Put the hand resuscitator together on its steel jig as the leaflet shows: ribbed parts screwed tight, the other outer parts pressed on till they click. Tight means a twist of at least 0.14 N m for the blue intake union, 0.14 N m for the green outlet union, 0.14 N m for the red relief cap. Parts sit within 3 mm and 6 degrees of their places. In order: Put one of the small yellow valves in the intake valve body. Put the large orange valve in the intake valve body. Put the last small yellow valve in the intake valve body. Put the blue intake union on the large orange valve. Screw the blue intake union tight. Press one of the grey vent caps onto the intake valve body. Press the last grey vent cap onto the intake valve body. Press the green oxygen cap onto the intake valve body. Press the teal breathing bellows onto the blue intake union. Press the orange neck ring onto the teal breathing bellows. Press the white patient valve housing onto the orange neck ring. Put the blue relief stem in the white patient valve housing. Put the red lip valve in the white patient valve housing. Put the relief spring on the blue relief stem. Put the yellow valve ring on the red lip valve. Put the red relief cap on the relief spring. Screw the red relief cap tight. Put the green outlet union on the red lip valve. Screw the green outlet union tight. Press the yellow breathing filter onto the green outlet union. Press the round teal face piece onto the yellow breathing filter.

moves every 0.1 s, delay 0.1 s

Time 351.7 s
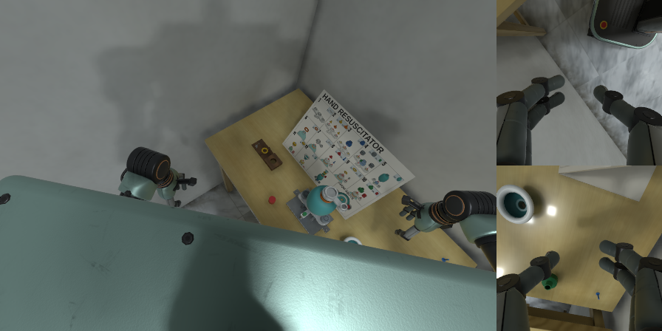C565 R624680280500600500561500579048t500467646i512532647m488532647e612599207 L442672302500600500497500400035t500526645i512475647m488475646e412620227

B489450476
B492459479
B495472486
B498486493
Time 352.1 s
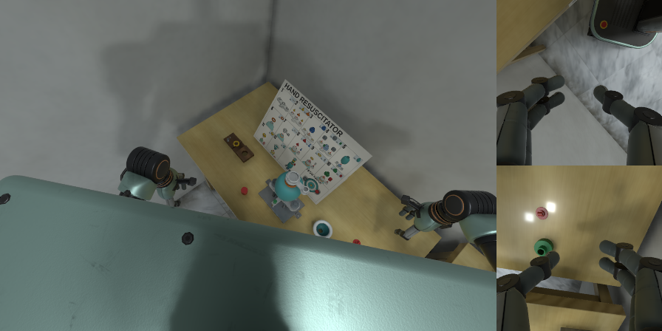C565 R623680281500600501561500579048t500467646i512532647m488532647e612599207 L441672303499600501497501400035t500526645i512475647m488475646e412620228

hold
hold
hold
hold
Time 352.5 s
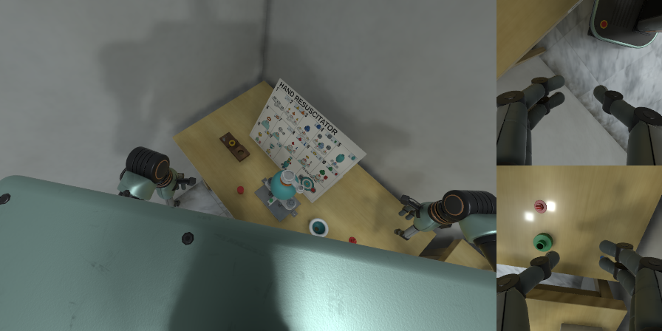C565 R624680280501600500561499579048t500467646i512532647m488532647e616599204 L442672302500600500497500400035t500526645i512475647m488475646e415620227

hold
hold
hold
hold
